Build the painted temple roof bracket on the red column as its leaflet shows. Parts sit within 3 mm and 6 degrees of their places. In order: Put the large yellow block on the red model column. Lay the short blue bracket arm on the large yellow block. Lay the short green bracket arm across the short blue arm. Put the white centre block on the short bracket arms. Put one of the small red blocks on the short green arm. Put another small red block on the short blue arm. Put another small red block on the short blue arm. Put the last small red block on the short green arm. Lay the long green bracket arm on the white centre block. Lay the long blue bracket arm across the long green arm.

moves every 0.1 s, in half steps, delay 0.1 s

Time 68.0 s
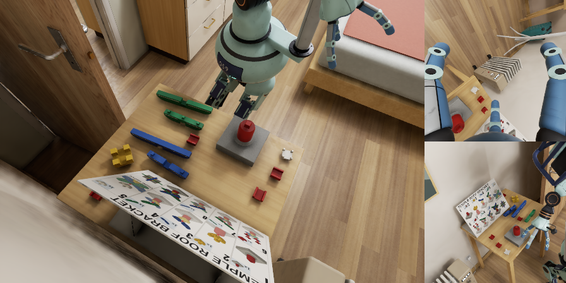C560 R597595381560573467501458409142t500418647i571541647m429541647e520509468

hold
R497488494498504496500
R494470487495510492500
R485452477492518487500
R472436469492528481500
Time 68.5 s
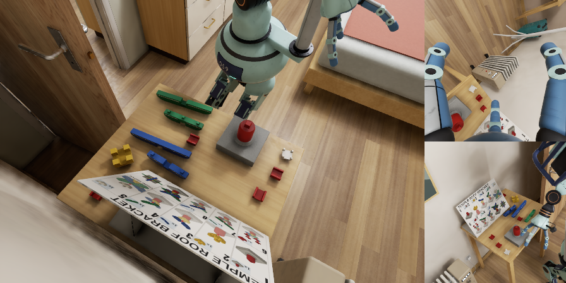C560 R596591379561570462494456410142t500418647i571541647m429541647e519510470

R456426465491538475500
R437420463491548471500
R422424465494556466500
R410432468496560462500
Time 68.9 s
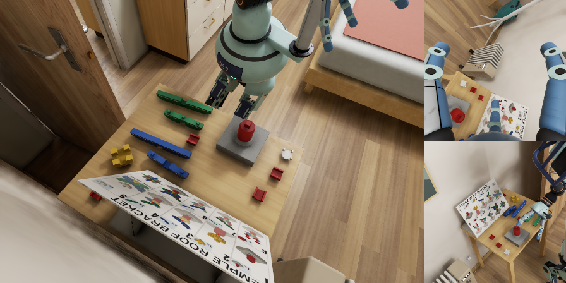C560 R584573370558554439458456421142t500418647i571541647m429541647e517513483

R400444471496562462500
R390452474496564464500
R387464481495560472500
R384474485492556483500
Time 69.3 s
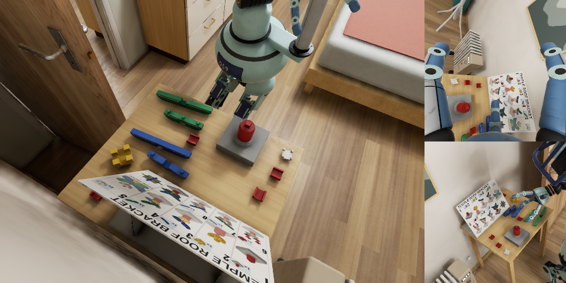C560 R561561364537539416417472451142t500418647i571541647m429541647e522518499

R390482488491550491500
R404492491492540501500
R411500494495534507500
R413504496497534506500
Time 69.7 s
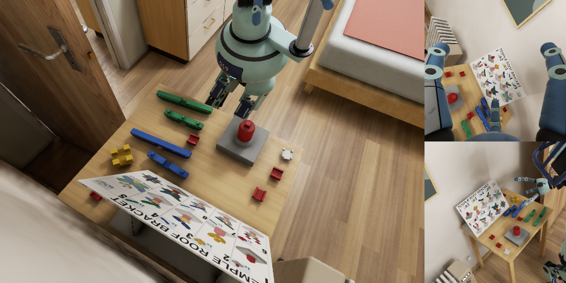C560 R538556362509532406405475483142t500418647i571541647m429541647e531520506

R415508497499532506500
R413512500501532508500
R412518504503534506500
R410524506502538502500
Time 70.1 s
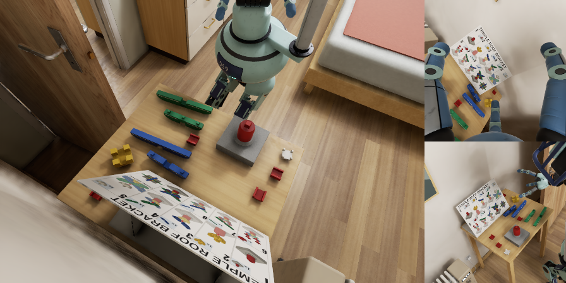C560 R519558362484531406405471506142t500418647i571541647m429541647e539519505

R402532509503544494500
R393542514502552482500
R391554518499558470500
R394564524496564460500
